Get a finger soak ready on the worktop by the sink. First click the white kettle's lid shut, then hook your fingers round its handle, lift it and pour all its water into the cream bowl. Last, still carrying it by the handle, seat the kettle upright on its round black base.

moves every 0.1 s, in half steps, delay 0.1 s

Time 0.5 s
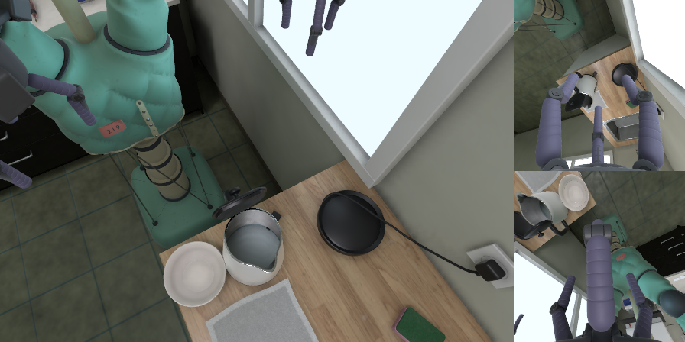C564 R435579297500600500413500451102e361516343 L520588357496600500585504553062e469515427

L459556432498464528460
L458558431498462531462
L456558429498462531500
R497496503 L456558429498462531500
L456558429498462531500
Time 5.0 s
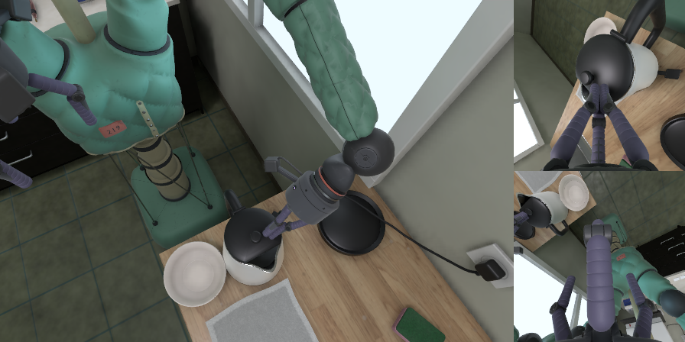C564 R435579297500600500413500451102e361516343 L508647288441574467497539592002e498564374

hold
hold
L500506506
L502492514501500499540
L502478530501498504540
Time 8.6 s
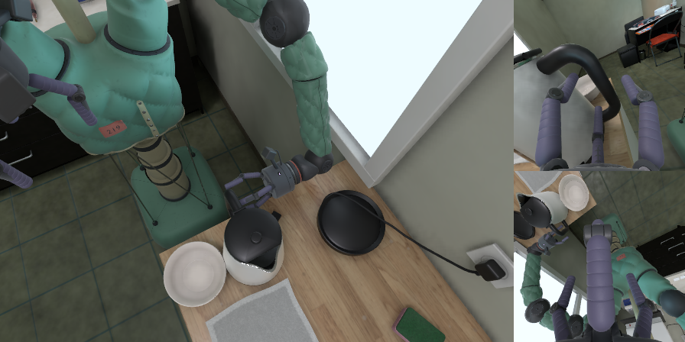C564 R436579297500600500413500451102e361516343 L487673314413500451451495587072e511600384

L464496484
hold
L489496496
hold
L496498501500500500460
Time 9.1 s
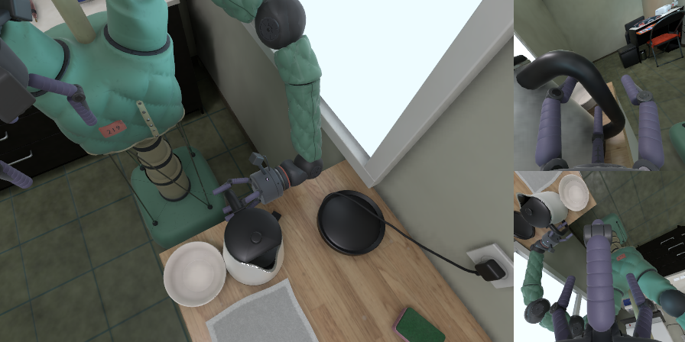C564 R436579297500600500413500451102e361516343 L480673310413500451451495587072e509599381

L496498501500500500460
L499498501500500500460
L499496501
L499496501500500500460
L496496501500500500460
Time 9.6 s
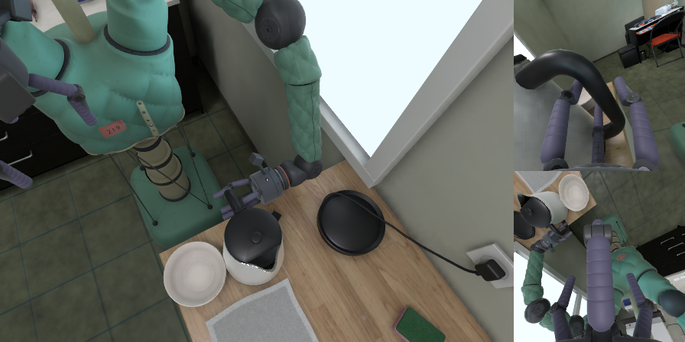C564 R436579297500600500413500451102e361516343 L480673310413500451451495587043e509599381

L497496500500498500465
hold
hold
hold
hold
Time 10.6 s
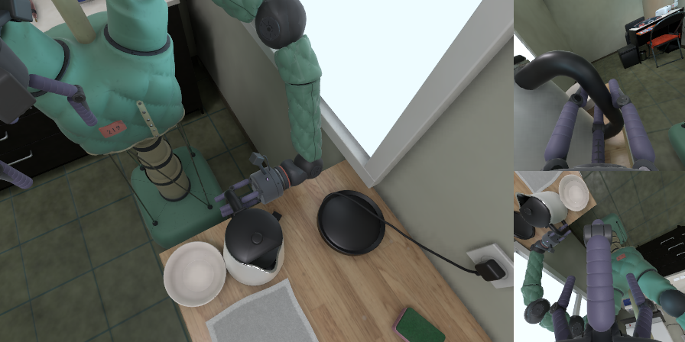C564 R436579296500600500413500451102e361516343 L481673310413500451451493587033e509599381

L511422509493500495500
L498400507495500497500
L473392505504500502500
L447390504512500508500
L420398504522500513500
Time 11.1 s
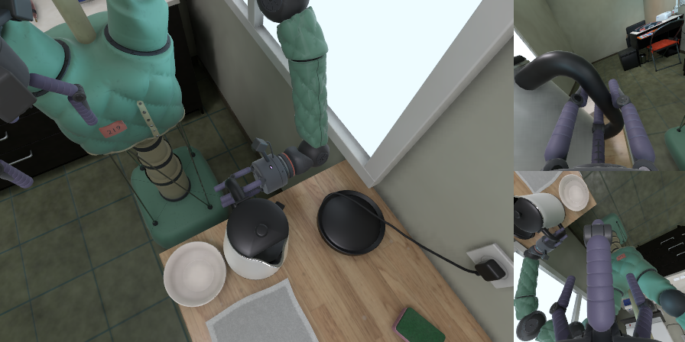C564 R436579297500600500413500451102e361516343 L481657312414500450450489586033e509586384

L403404503527502516500
L392414505532502518500
L389420505533502519500
L391428506533500519500
L396434506534500521500
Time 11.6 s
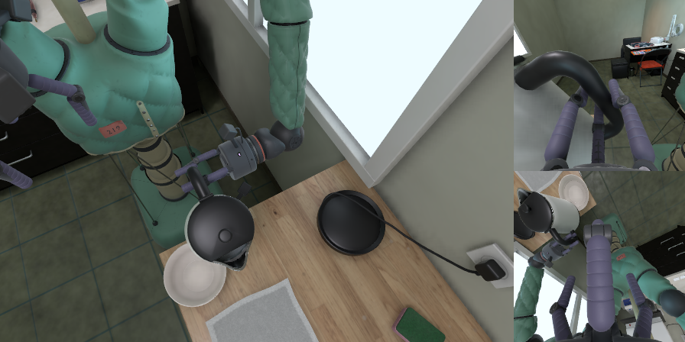C564 R436579297500600500413500451102e361516343 L459639312413500450455458579033e500562385

L406446506534500521500
L413458505534500521500
L423476504534500521500
L432492504534500521500
L443506502536500519500
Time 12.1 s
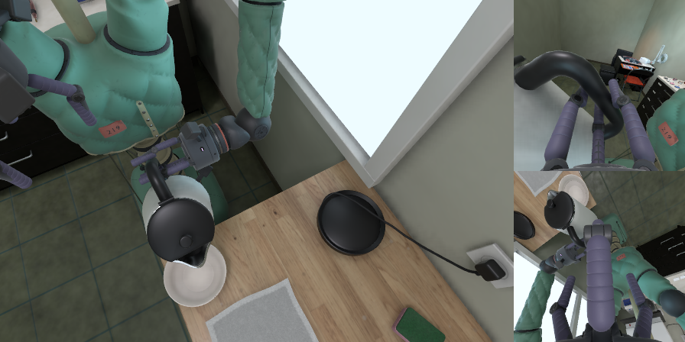C564 R435579297500600500413500451102e361516343 L444632313413500450463434565033e495555384

L456514502537500521500
L471518494537500521500
L485518489537500521500
L501518477536500519500
L510516469532500518500
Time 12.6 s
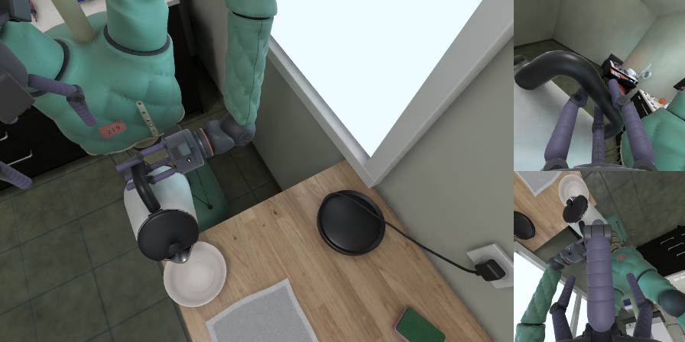C564 R435579296500600500413500451102e361516343 L437636311413500450475413543033e493557380

L515512471525498513500
L511508477516498510500
L505502488511498506500
hold
hold
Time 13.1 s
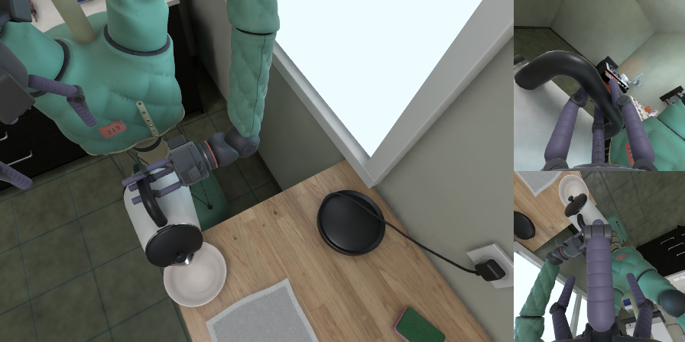C564 R435579296500600500413500451102e361516343 L439639306413500450483406529033e494561376

L499494501501500499500
hold
hold
hold
L501494499504500502500
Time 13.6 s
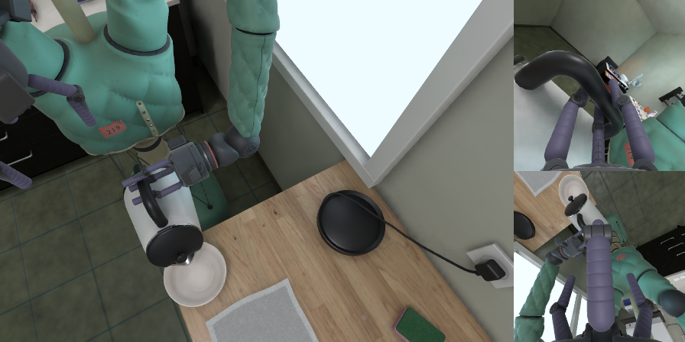C564 R435579296500600500413500451102e361516343 L439640306413500450483406528033e494561376

L503494495510500505500
L510492484515500508500
L514488477521500511500
L516480470522500513500
L516474470521500511500
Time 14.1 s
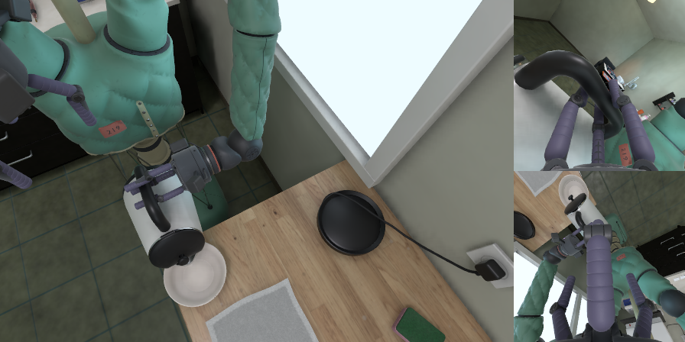C564 R435579297500600500413500451102e361516343 L441639303413500450488403520033e494561375

L514472474518500511500
L513476478515500508500
L510478481515500508500
L510480481512498508500
L510480481514498509500
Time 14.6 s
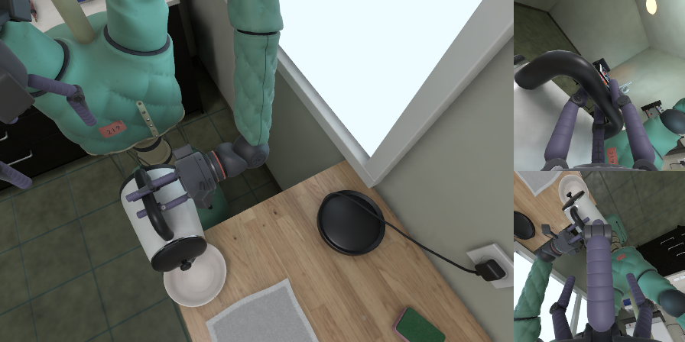C564 R435579297500600500413500451102e361516343 L444635298413500451495400508033e493560374

L510482481514498509500
L510482481515500508500
L510482481514500507500
L508482482514500507500
L508482482515500508500
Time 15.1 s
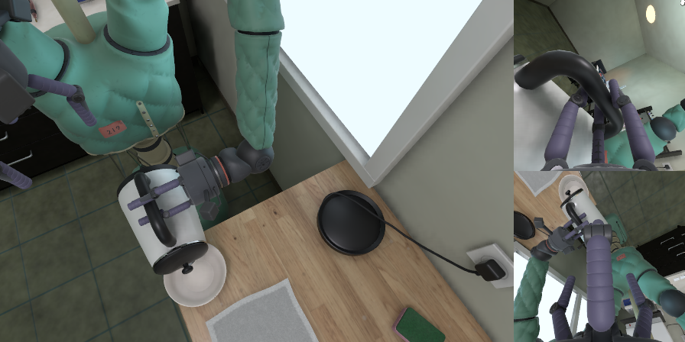C564 R435579296500600500413500451102e361516343 L447633293413500450501400499033e492560373

L510482481515500508500
L510484481515500508500
L511484479515500508500
L511486479515500508500
L511486479515498508500
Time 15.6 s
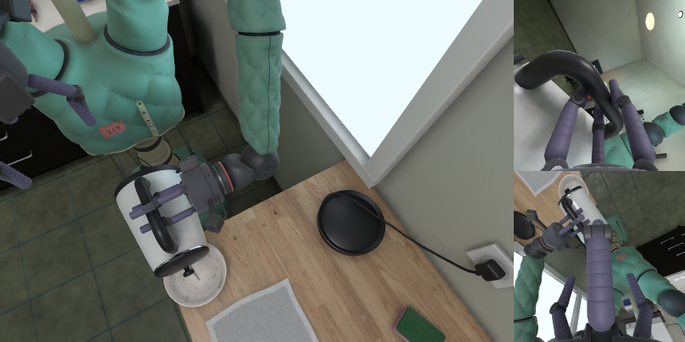C564 R435579296500600500413500451102e361516343 L449631289413500451506401490033e492560372

L511486479515498508500
L513486478515498508500
L514486477516500510500
L516486473518500511500
L518486468522500513500
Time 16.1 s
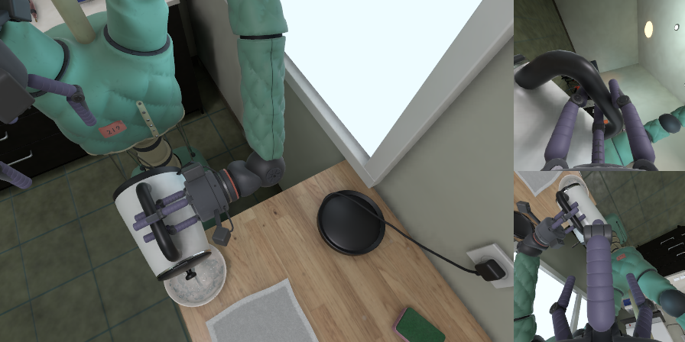C564 R435579297500600500413500451102e361516343 L452629284413500450511402481033e492561370

L518488466522500513500
L516488467522498513500
L513490472518498511500
L510492481514498507500
L505492490510500505500
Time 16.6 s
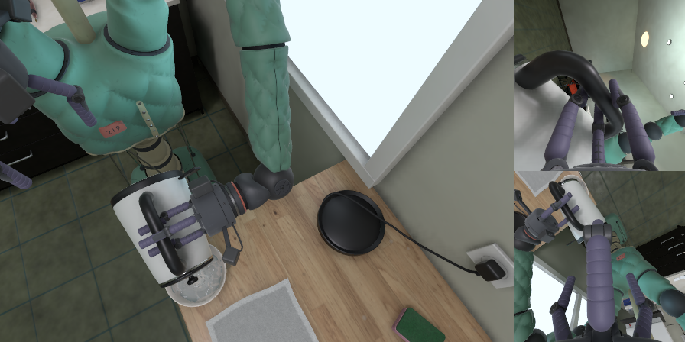C564 R435579296500600500413500451102e361516343 L456628278413500450519407469033e492565367

hold
hold
hold
L497494503504500502500
hold
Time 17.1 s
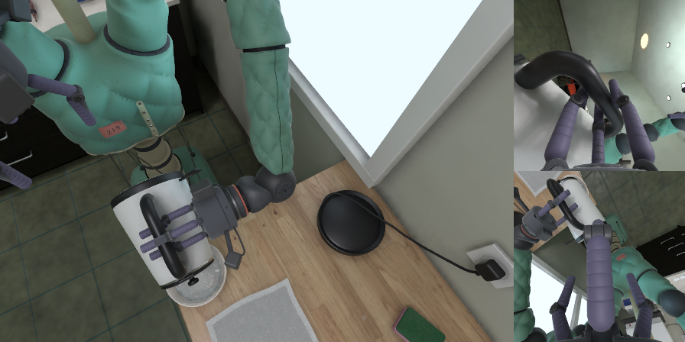C564 R435579297500600500413500451102e361516343 L456628277413500450519408467033e492565366

hold
hold
hold
hold
hold
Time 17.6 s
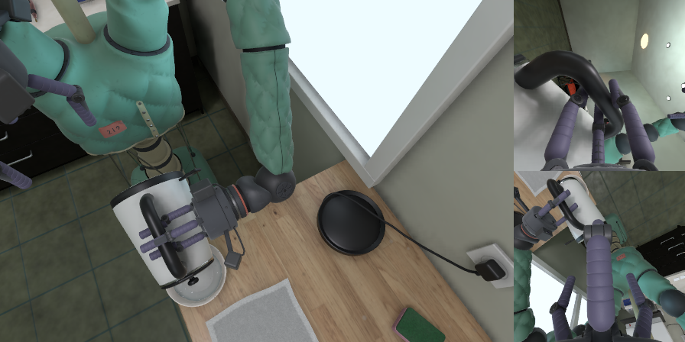C564 R435579296500600500413500451102e361516343 L456628277413500450519408467033e492565366

hold
hold
hold
hold
hold
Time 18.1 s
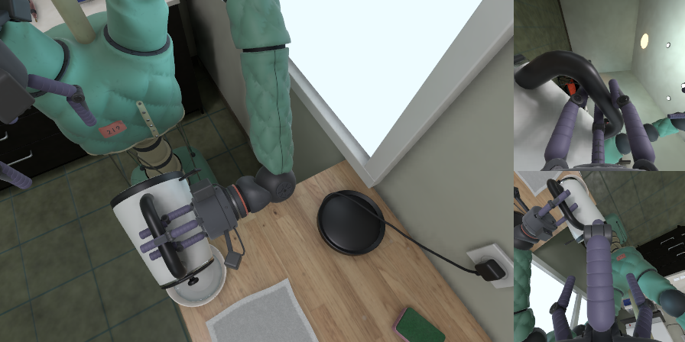C564 R435579296500600500413500451102e361516343 L456628277413500450519408467033e492565367

hold
hold
hold
hold
hold
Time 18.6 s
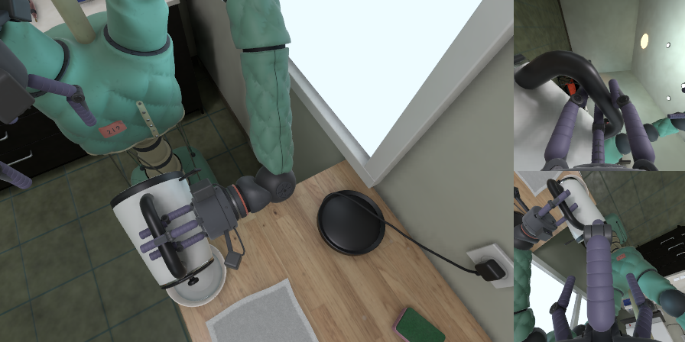C564 R435579296500600500413500451102e361516343 L456628277413500450519408467033e492565367

hold
L492494509500500500500
L487492519495500497500
L476492537485500492500
L471490552478500487500
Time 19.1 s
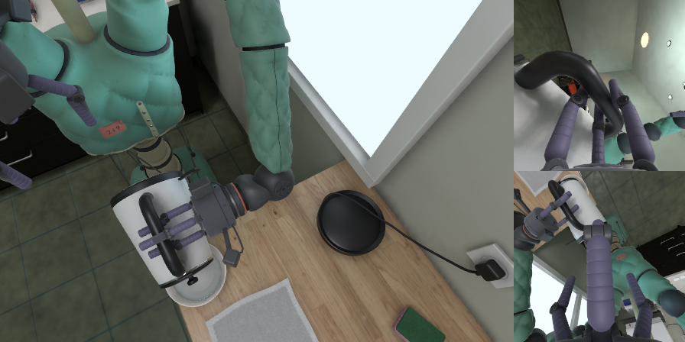C564 R435579296500600500413500451102e361516343 L455628279413499450517406471033e492564368

L463490564471502483500
L460490570467502481500
L462490568467500481500
L468490566469498480500
L482490558469494480500
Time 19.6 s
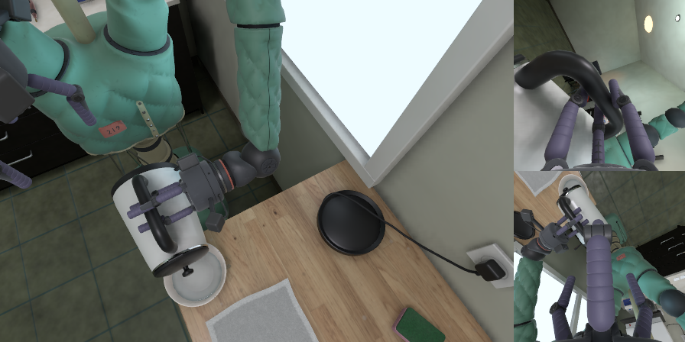C564 R435579297500600500413500451102e361516343 L448627291414499449504400495033e491557374

L496490549467490478500
L515490535469484480500
L529490520470480478500
L543490507472476477500
L554490498473474476500
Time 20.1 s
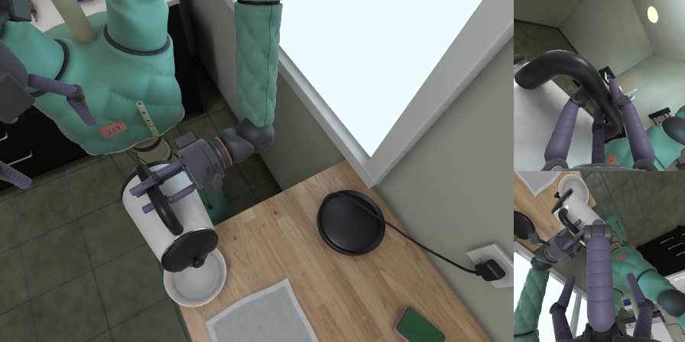C564 R435579297500600500413500451102e361516343 L450627298419500441489402515033e492553380

L560490495476472476500
L564492494476470476500
L567490491477470475500
L568492493477468475500e516498518
L570496492480468475500
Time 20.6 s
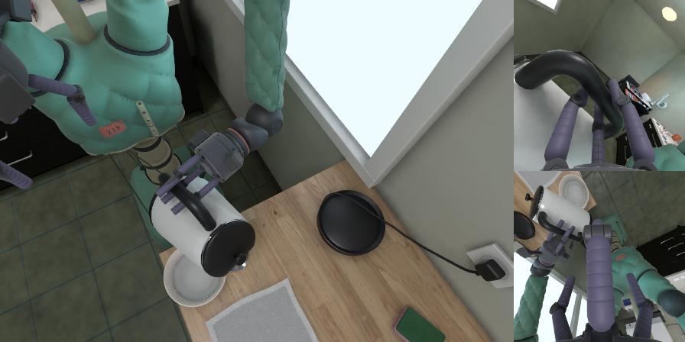C564 R436579297500600500413500451102e361516343 L463626296433500426468410529033e494551387

L568502493483468475500
L570510492485466474500
L571518490486466472500
L573526492485466471500
L573528492488466471500
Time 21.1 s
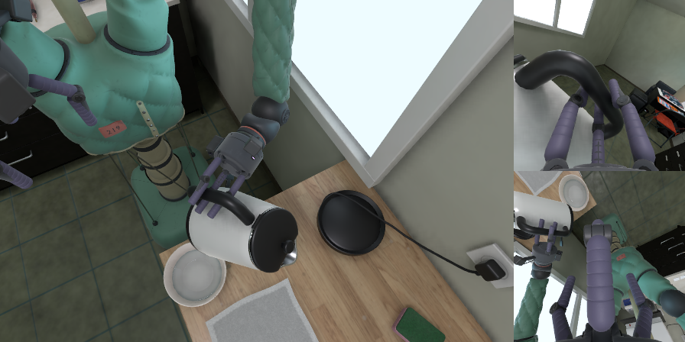C564 R436579297500600500413500451102e361516343 L478629294453501412445422529033e497551390

L573530492489466470500
L574530493491464468500
L571532493492466467500
L571532493492466467500
L571532493495466467500
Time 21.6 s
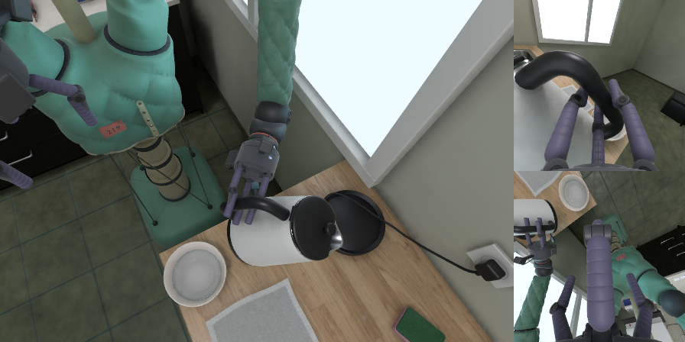C564 R436579297500600500413500451102e361516343 L495637292478501402423439517033e500558391

L571532493496466466500
L568532493498468464500
L567532494499468463500
L564534494499470463500
L563538495501470462500
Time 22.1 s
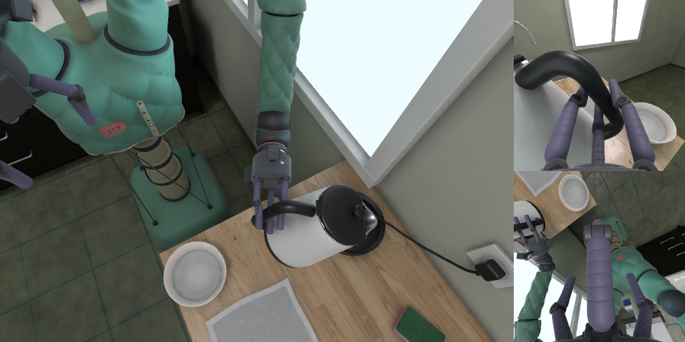C564 R436579297500600500413500451102e361516343 L509644291499502400410457500033e502563389

L558540494504472462500
L554540495507474459500
L547544496508478458500
L543546497510480457500
L534548499508484461500
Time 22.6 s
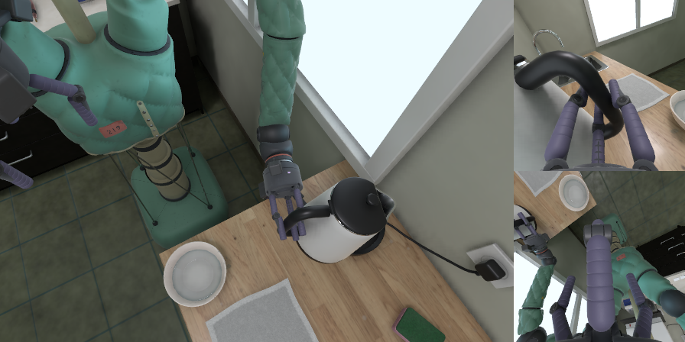C564 R436579297500600500413500451102e361516343 L521654290518502402404481482033e503572386

L527546500506488468500
L517538504506494479500
L510526505
L504512504
L500502503502500493500
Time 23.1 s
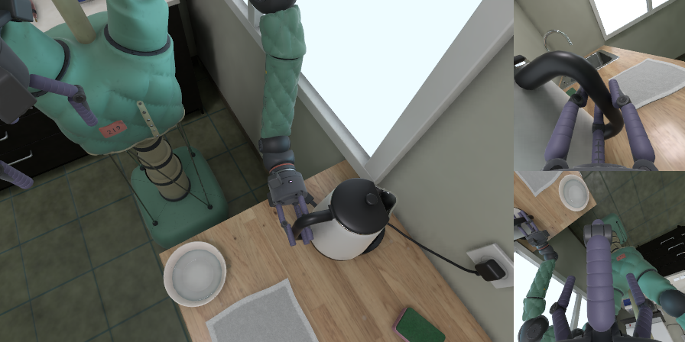C564 R436579297500600500413500451102e361516343 L526664290525502403403496475033e505582384

hold
hold
hold
L501494504500500494500
L505496509499500496500
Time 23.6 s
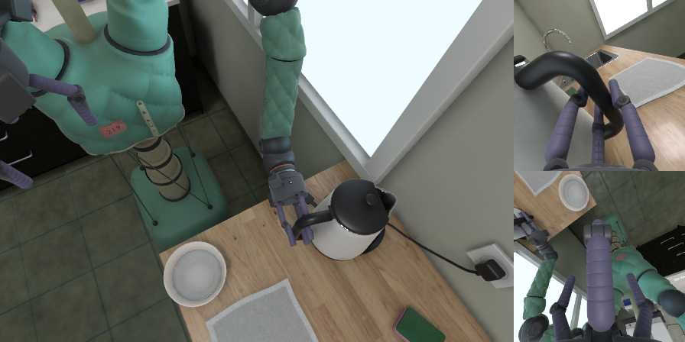C564 R436579297500600500413500451102e361516343 L526664290525502403403496475033e505583384

L516498515497500497500
L521500521496498498500
L527498524496498496500
L527498524
L527494524501500492500
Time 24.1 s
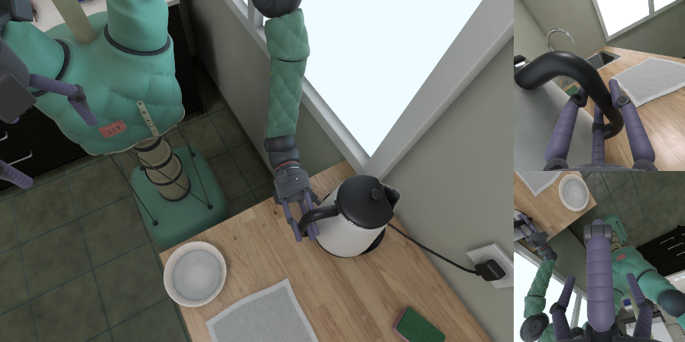C564 R436579297500600500413500451102e361516343 L530666293525499403403494475033e507585386

L527494524
L526494523
L527494522
L523494517501498492500
L518492514
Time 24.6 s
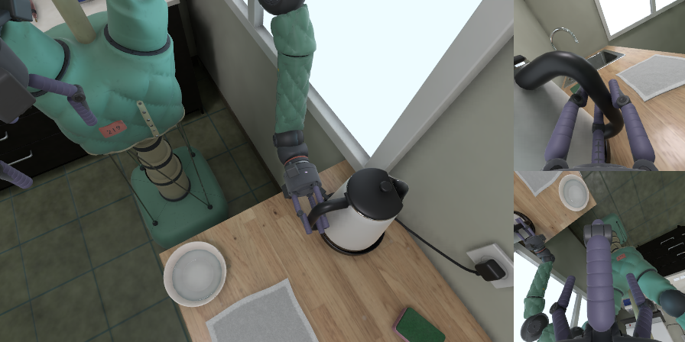C564 R436579297500600500413500451102e361516343 L537666298525498403403494475033e509586390

hold
hold
hold
hold
hold
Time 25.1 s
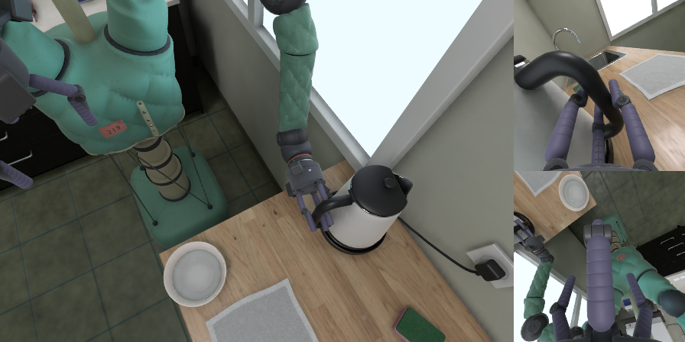C564 R436579297500600500413500451102e361516343 L538666299525498403403495475033e510587391

L497494503503500495500
hold
hold
hold
L500494503503498495500
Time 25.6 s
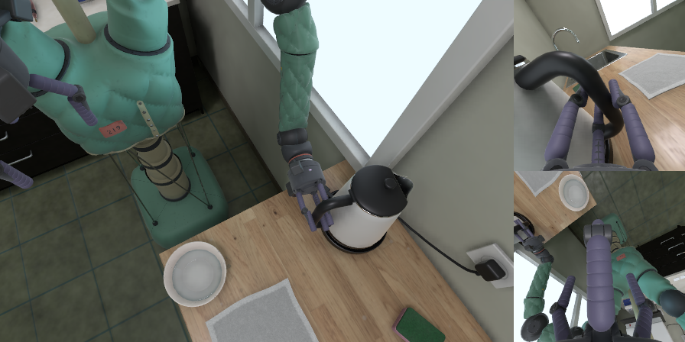C564 R436579297500600500413500451102e361516343 L538666299525498403403495475033e510587391

L504496504504498496500
L507498505
L507502505506500498500
L503508503
L500512503
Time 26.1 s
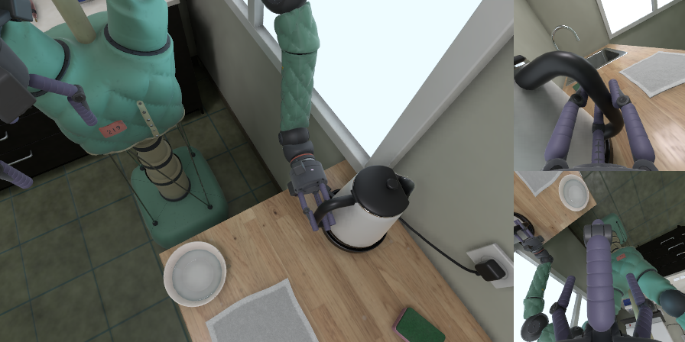C564 R436579297500600500413500451102e361516343 L540667299525500403403494475033e510587392

L497512503
L496508501
L496502501
L496500501502500496500
hold
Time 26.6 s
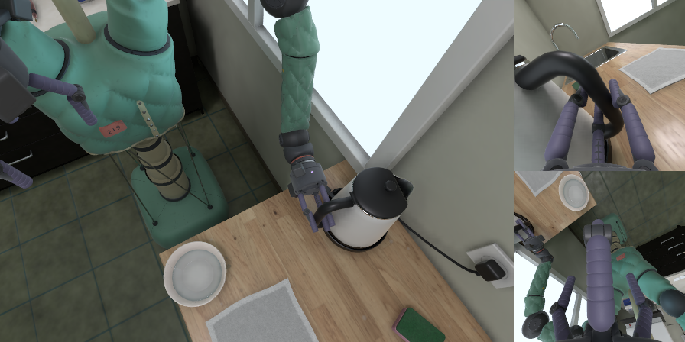C564 R436579297500600500413500451102e361516343 L540669299525500403403496475033e511589392

hold
L497494500503500495500
hold
hold
hold
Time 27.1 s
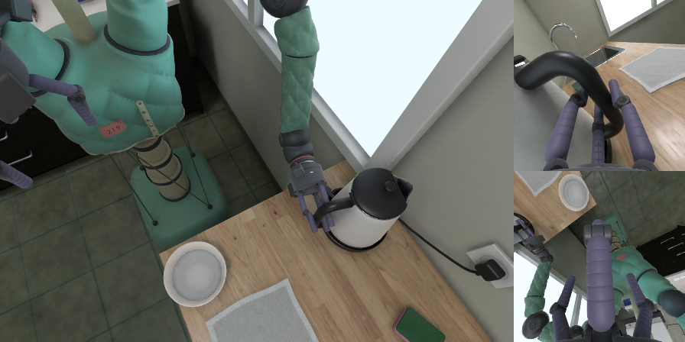C564 R436579297500600500413500451102e361516343 L540670299525501403403497475033e510589391

hold
hold
hold
hold
hold
